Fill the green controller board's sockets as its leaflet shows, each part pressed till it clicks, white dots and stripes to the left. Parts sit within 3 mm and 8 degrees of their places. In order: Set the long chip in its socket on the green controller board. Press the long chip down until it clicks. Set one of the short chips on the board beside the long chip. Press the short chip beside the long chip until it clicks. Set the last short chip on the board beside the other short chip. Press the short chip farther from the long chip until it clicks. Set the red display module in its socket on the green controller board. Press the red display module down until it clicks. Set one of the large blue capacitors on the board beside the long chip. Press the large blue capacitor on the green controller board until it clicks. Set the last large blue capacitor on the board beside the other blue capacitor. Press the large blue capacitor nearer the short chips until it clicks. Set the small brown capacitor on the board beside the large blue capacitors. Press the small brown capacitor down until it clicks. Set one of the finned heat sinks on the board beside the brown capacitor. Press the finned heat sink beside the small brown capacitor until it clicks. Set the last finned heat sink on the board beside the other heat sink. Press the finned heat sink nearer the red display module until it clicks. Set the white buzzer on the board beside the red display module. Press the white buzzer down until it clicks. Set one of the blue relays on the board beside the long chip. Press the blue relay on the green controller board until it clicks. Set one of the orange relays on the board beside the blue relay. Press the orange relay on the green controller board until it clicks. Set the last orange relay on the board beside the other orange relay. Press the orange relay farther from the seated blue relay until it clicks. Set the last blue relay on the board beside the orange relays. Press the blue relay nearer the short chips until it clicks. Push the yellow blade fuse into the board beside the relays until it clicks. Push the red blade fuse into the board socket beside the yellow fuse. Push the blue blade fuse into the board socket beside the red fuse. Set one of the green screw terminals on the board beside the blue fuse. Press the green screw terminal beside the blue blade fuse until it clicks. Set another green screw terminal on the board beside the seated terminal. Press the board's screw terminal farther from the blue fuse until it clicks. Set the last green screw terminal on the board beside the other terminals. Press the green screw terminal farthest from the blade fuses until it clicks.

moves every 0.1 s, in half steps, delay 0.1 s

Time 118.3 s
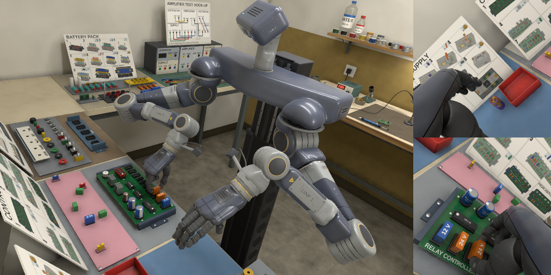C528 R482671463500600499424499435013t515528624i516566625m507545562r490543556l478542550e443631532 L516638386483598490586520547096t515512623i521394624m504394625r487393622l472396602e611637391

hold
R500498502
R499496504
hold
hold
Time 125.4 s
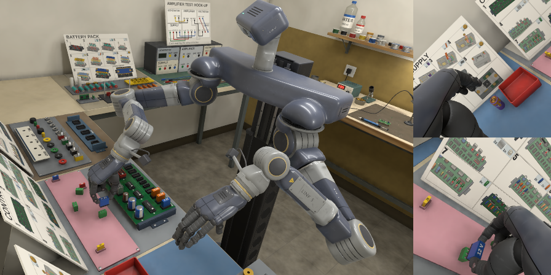C528 R447665439499600499420499439012t515527624i515565625m507544569r490540561l479539555e441624528 L516638386483598490586520547096t515512623i521394624m504394625r487393622l472396602e611637391

R578492578500496498500m500500497r500501497l500501498e506510540
R578500578502496498500e506512540
R576506577502494500500m500500497l500501498e511514535
R572514575e511518533
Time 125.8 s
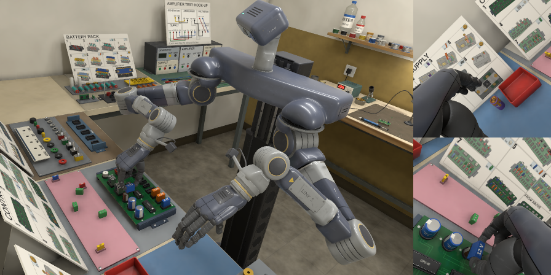C528 R463663456499600499422499437012t515527624i515565625m507544565r490541558l479540553e442626538 L516638386483598490586520547096t515512623i521394624m504394625r487393622l472396602e611637391

R566522567500496498500m500501498r499501499l500501499e515516528
R547528547
R529530529
R516520514r500501499l500501499
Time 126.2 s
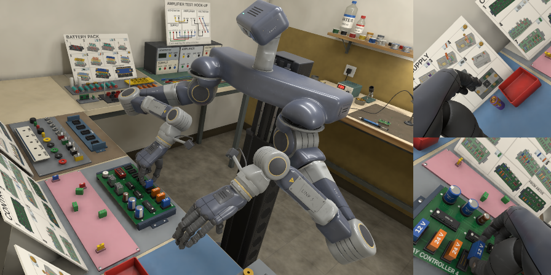C528 R475668468500600499424499435013t515527624i515565625m507545563r490541557l478541552e444629544 L516638386483598490586520547096t515512623i521394624m504394625r487393622l472396602e611637391

hold
R502500502502498500500
hold
R500498502500500500500
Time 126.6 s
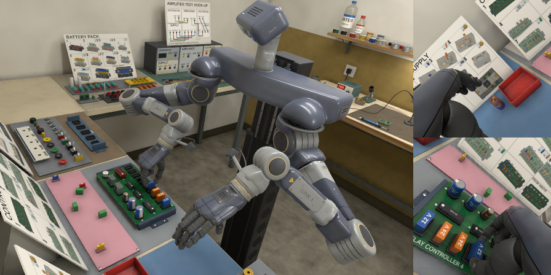C528 R476670469500600500424500435013t515527624i515565625m507545563r490542556l478542551e445630545 L516638386483598490586520547096t515512623i521394624m504394625r487393622l472396602e611637391

hold
R500502500497500497500
R502504500495498497500
R502506502
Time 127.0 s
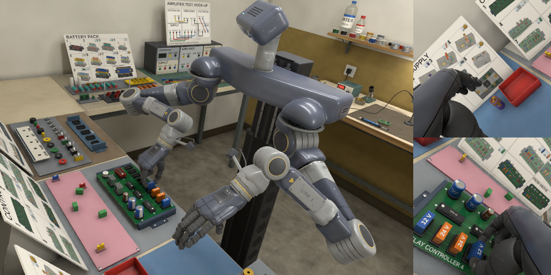C528 R476670469501600498424500435013t515527624i515565625m507545563r490542556l478542551e445630546 L516638386483598490586520547096t515512623i521394624m504394625r487393622l472396602e611637391

R502508502t500509498i501492498r500501500
R500508502t500503499i500497499
R500506502t500499500i500501500r500499500
Rt500498500i500502500r500499500
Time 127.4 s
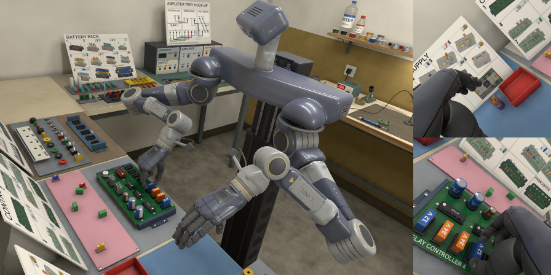C528 R476672469501600497425499434013t515527624i515566625m507545563r490543556l478542551e446631549 L516638386483598490586520547096t515512623i521394624m504394625r487393622l472396602e611637391

Rt500497500i500504500
Rt500496500i500504500
R502498502t500495500i500505500m500499505r500499502l500498504
R503496503t500497500m500500506r500499506l500499503
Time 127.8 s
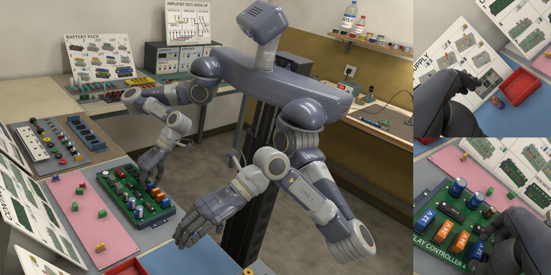C528 R476672469501600497425499434020t515523624i515570625m507545563r490542556l478542551e446631549 L516638386483598490586520547096t515512623i521394624m504394625r487393622l472396602e611637391

R503492503m499500506r500499505l501498506
R502480502m499500506
R503470503m500499505r500500502l500500503
R512476509m500500502r500500502l500500502
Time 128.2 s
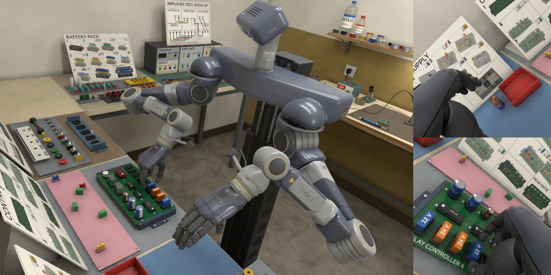C528 R476670469501600497425499434023t515521624i515573625m506544570r490541561l479540556e446631548 L516638386483598490586520547096t515512623i521394624m504394625r487393622l472396602e611637391

R521488519502500502500m500500502r500500502l500500502e493496484
R524500523503500503500r500500502
R522506521r500500502
R516512514502500500500r500500502l501500501
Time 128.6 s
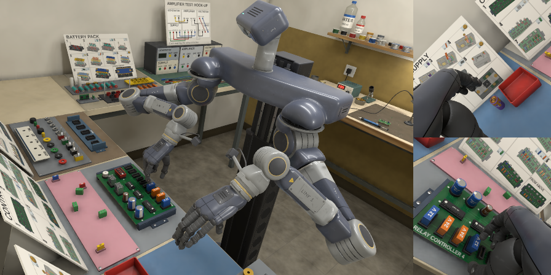C528 R480667473500600499425499434023t515521624i515573625m506543573r490541564l478540559e445630545 L516638386483598490586520547096t515512623i521394624m504394625r487393622l472396602e611637391

R507518508
R501522504r500500501
R501528506i500501501
R499534506
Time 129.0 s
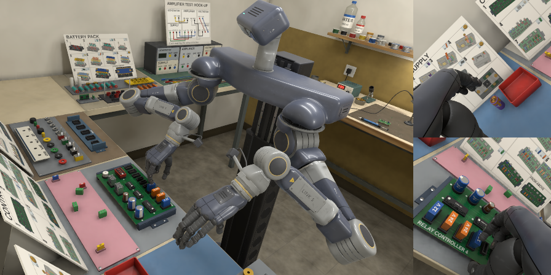C528 R482669474499600497425497434022t515521624i515572624m506543574r490540566l479540560e445631546 L516638386483598490586520547096t515512623i521394624m504394625r487393622l472396602e611637391

R499536506
R500538508i500502502
Ri500503502
Ri500504502
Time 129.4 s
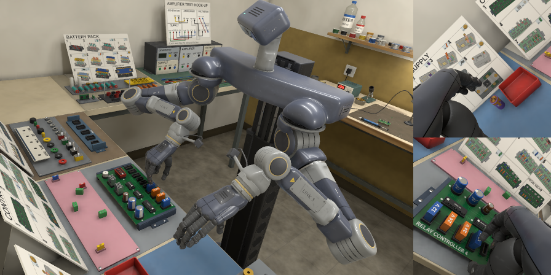C528 R481669474497600495425494434022t515521624i515571624m506543574r490540566l479540560e446631548 L517638386483598490586520547096t515512623i521394624m504394625r487393622l472396602e611637391

Ri500504503
R501532506
R501512504i500505503
R503494503e496502479
R502492500i500504501
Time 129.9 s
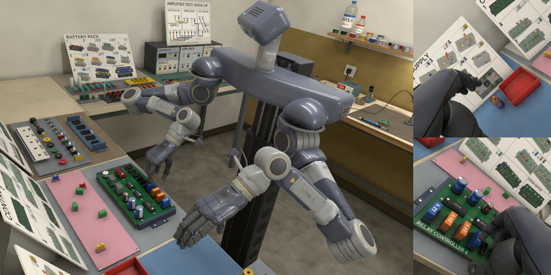C528 R482669474498600496425496434023t515521624i515573626m506543574r490540566l479540560e446631547 L517638386483598490586520547096t515512623i521394624m504394625r487393622l472396602e611638391

R500494500
Ri500498499
R503498503
hold
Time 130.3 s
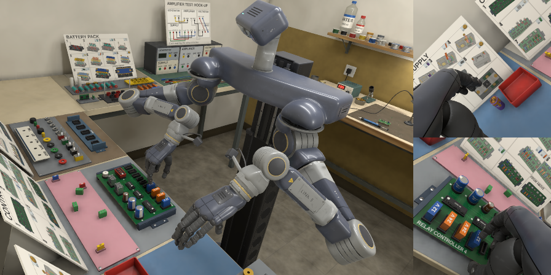C528 R482668474500600499425500434024t515521624i515576627m506544574r490540566l479540560e445631545 L516638386483598490586519547096t515512623i521394624m504394625r487393622l472396602e611637391

Rt500496501i500504500m500500504
Rt500487502i501515501m499501521
Rt500476501i504524500m498522542
Rt500473498i507523499m498555545
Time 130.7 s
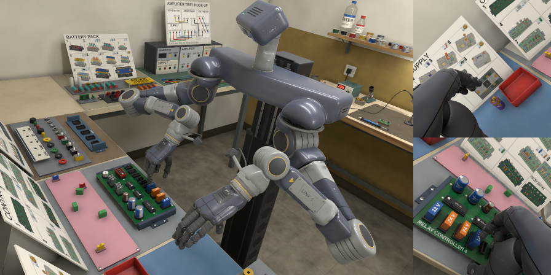C528 R482668474500600500425500434030t515516625i516579627m506543580r490540566l479540560e445631544 L516638386483598490586520547096t515512623i521394624m504394625r487393622l472396602e611637391

Rt501480497i506517497m499555529
Ri505509498m502542509
Rm502519500
hold
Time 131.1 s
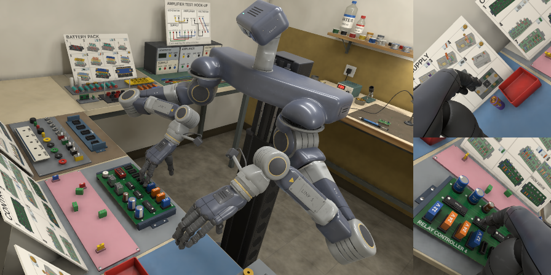C528 R482668474500600499425500434096t515489623i522603625m504598626r490540566l479540560e445631544 L516638386483598490586520547096t515512623i521394624m504394625r487393622l472396602e611637391

Rt500502501i500499500m501500500
R498490491496502507500t500513501i500490501m500489500
R493476476492504517500t500515501i500488500m500488500
R485472456486498528500m500488500
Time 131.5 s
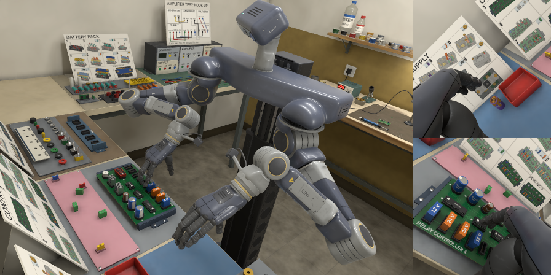C528 R482667474499600499425499434096t515489623i524602625m506605625r490540566l479540560e445631542 L516638386483598490586520547096t515512623i521394624m504394625r487393622l472396602e611637391

R477476436482484539500i500492499m500488500
R474484429483468543500i500488500m500488500e476442460
R475490433483456539500t499501498i500487500m500488500e474420497
R476494440487448532500t499509499i500488500m500488500
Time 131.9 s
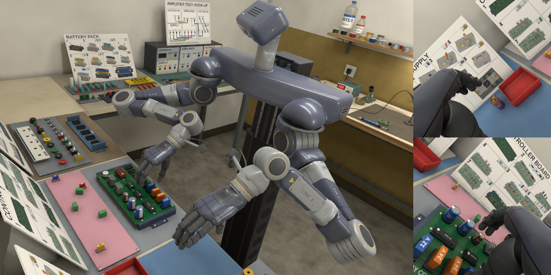C528 R476662460474595485436471428067t516504625i524587625m506586625r490540566l479540560e441625530 L516638385483598490586520547096t515512623i521394624m504394625r487393622l472396602e611637391

R475496446488442526500t500511500i500488500m500488500
R476498450490438520500t500511500i500488500m500488500e497412573
R475498454492436517500t500511500i500488500m500488500e504416566
R475498454493436513500t500511500i500489500m500489500e510436557
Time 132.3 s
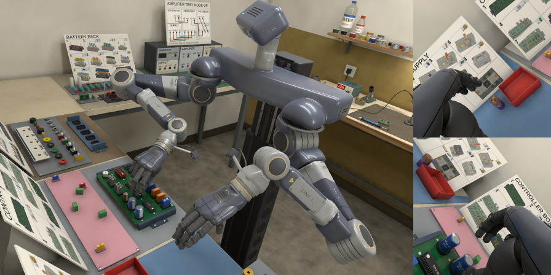C528 R471660447464587466472456415046t515513624i524573625m506573625r490540566l479540560e438607539 L516638386483598490586520547096t515512623i521394624m504394625r487393622l472396602e611637391

R475500454496436509500t500511500i500495500m500495500
R473502451501436506500t500511500i500496500m500496500
R470502449503434505500t500501500
R467502444509436504500t500504499i500496499m500496499r500500499l500500499
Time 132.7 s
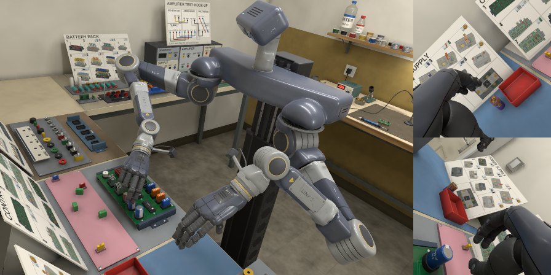C528 R465660434479583448524453415020t515527625i524562625m506562626r490540566l479540560e439597547 L516638386483598490586520547096t515512623i521394624m504394625r487393622l472396602e611637391

R466502438518438504500t500504500i500499500m500499500r500500501l500499500
R468502430528446502500t500504499i500499499m500499499r499500500
R469504424540458502500t500507499i499498500m500498499r500500499l500500499
R473508425550472505500t500501500i500501500m500501500r499500500l500501500e517450332
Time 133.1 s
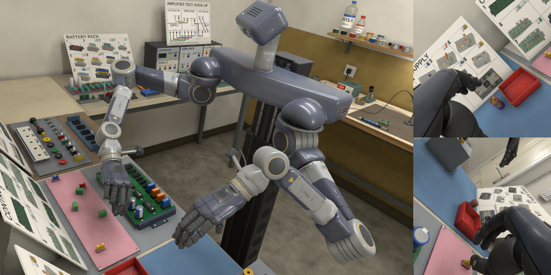C528 R459662422497588452558462428014t515531624i524559625m506559625r490540566l479539559e437599533 L516638386483598490586520547096t515512623i521394624m504394625r487393622l472396602e611637391

R476512430556488506500t500504499i500499500m500499500r500500499l500500499e539460335
R481518445550500506500t500499501i500502501m500502501r500500501l500500501
R487526465536506506500
R493526484520506504500i500502500
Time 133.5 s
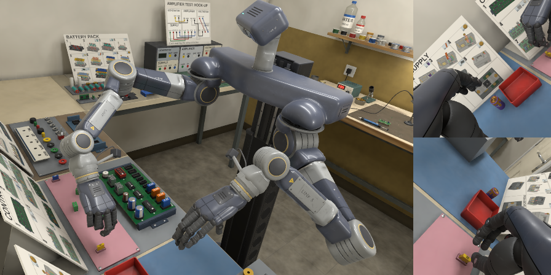C528 R454665408501599488571491430010t515534623i524559625m506559625r490540565l479539559e444590499 L516638385483598490586520547096t515512623i521394624m504394625r487393622l472396602e611637391

R497514497
hold
hold
R502500502500500500500
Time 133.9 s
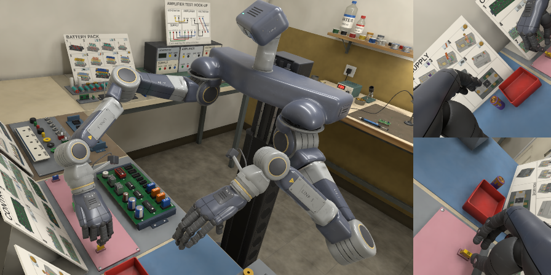C528 R452670405498600501569502428013t515533624i523561625m506560625r490540566l478539560e447592492 L516638386483598490586520547096t515512623i521394624m504394625r487393622l472396602e611637391

hold
hold
R502498502
hold
R499506504
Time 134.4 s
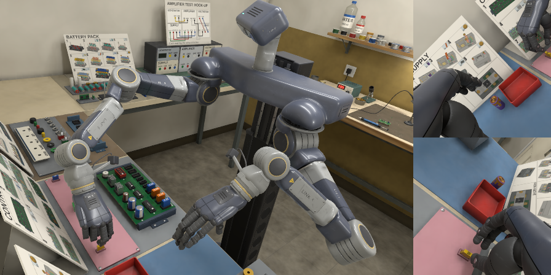C528 R452670405499600501569502428013t515533624i523561625m506560625r490540566l478539560e447592492 L516638386483598490586520547096t515512623i521394624m504394625r487393622l472396602e611637391

R499518504500498500500
R499530504500496500500
R501536504
R499530504
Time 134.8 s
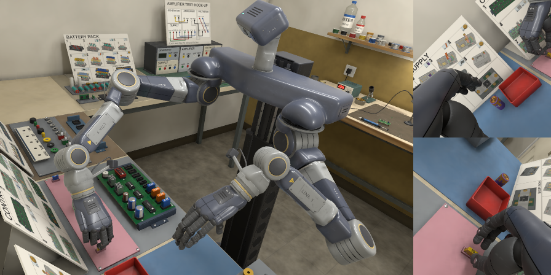C528 R452675405499600501570502429013t515533624i523561625m506560625r490540566l478539560e447595491 L516638386483598490586520547096t515512623i521394624m504394625r487393622l472396602e611637391

R499516504
R502504502
R502500502
hold
Rt500505500i500497500m500496500
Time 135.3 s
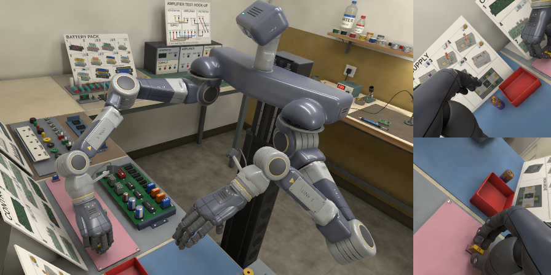C528 R452678405499600501570502429013t515533624i523561625m506560625r490540566l478539560e447598490 L516638386483598490586520547096t515512623i521394624m504394625r487393622l472396602e611637391

Ri500496500m500495500
Rt500506500m500495500
Rt500505500i500496500m500495500
Rt500500499i500496500m500499500
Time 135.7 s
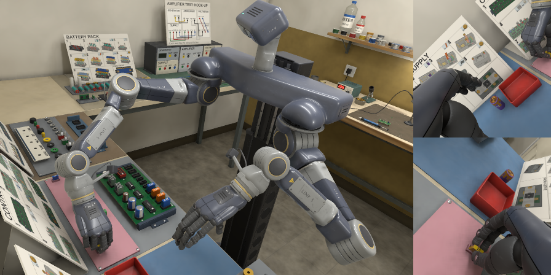C528 R452678405499600501570502429005t515537625i524558625m506556626r490540566l478539560e447598490 L516638386483598490586520547096t515512623i521394624m504394625r487393622l472396602e611637391

Rt501511496i499496498m500495497r500500499
Rt504531485i497487494m499486491r500500497l501500498
Rt507546471i495479489m498478486
Rt508548466i495476487m498476484r500500497l501500497
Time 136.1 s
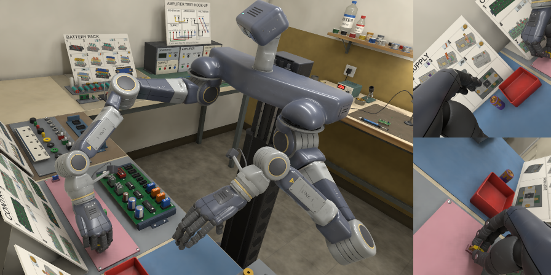C528 R452678405499600501570502429000t516540624i523556625m506554625r490540564l479539559e447598490 L516638386483598490586520547096t515512623i521394624m504394625r487393622l472396602e611637391

Rt507546467r500500497l501500497
hold
Rt507545468r500500497l500500498
Rr500500497l500500498
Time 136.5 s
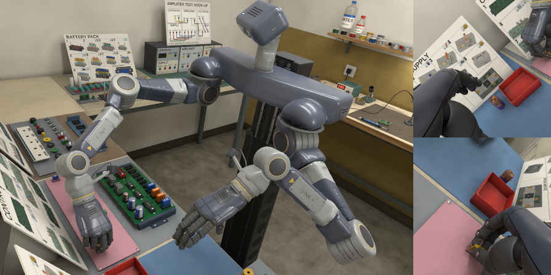C528 R452678405499600501570502429000t516541623i524555625m506554624r490540561l479539556e447598490 L516638385483598490586520547096t515512623i521394624m504394625r487393622l472396602e611637391

hold
Ri494476487r500501497l500501498
R499498504
R499498506
Ri494476487r500501499l500501498
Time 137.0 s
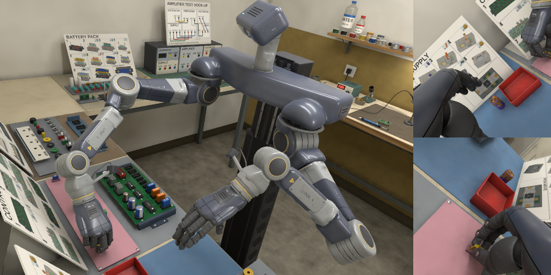C528 R452678405499600501570502429000t516541623i524555625m506554624r490541558l479540553e447598490 L516638385483598490586520547096t515512623i521394624m504394625r487393622l472396602e611637391

hold
hold
R500476508500496500500r499501499
R501456513498490500500
R508448528494472501500
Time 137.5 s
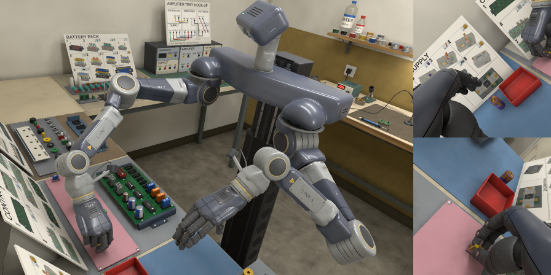C528 R452676405499600501571502430000t516541623i524555625m506554624r490542556l478541551e447597491 L516638385483598491586520547096t515512623i521394624m504394625r487393622l472396602e611637391

R515452544492452500500
R515462554492440500500
R518472559492434500500
R519478563492434498500
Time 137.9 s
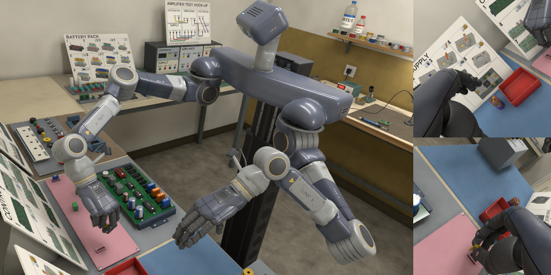C528 R454667413499600495589499455000t516541623i524555625m506554624r490542556l478541551e445592496 L516638386483598490586520547096t515512623i521394624m504394625r487393622l472396602e611637391

R519484565496434499500
R519488565498432500500
R521490564498432500500
R519492563500434502500
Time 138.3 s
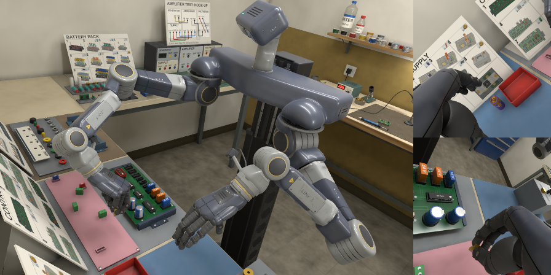C528 R457663425502600491600498497000t516541623i524555625m506554624r490542556l478541551e444591498 L516638386483598490586520547096t515512623i521394624m504394625r487393622l472396602e611637391

R519494565502432502500e506482491
R519496563502432502500t506544469i494475486r500501500l500501500e508478493
R520498561502434502500
R518500559503434503500
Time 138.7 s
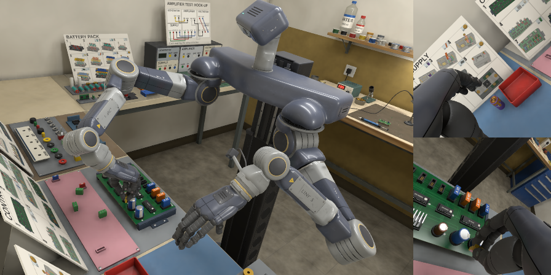C528 R462661440505600492585499552000t516541623i524555625m506554624r490542556l478541551e445587498 L516638386483598490586520547096t515512623i521394624m504394625r487393622l472396602e611637391

R517502557503434503500
R517502555503434505500
R515504552503434505500
R516504550505434503500
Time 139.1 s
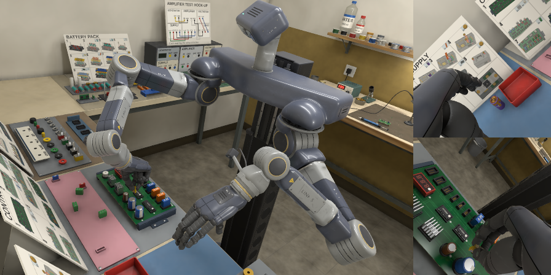C528 R465662452505600497549500587000t516541623i524555625m506554624r490543556l478542551e446583498 L516638386483598490586520547096t515512623i521394624m504394625r487393622l472396602e611637391

R516506548505434503500
R515508544505434505500
R513510544507436506500
R514510542507436506500
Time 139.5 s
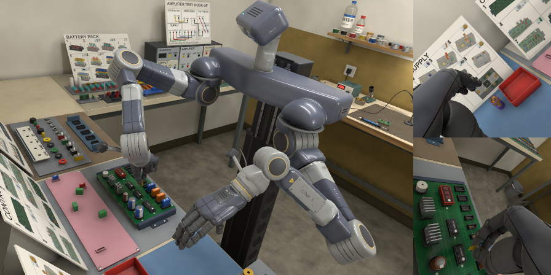C528 R468663463502600502501498600000t516541623i524555625m506554624r490543556l478542551e447579497 L516638386483598490586520547096t515512623i521394624m504394625r487393622l472396602e611637391

R514512540507436508500e514484483
R513516537507438508500e514486481
R511520533505444507500
R509524526503456505500
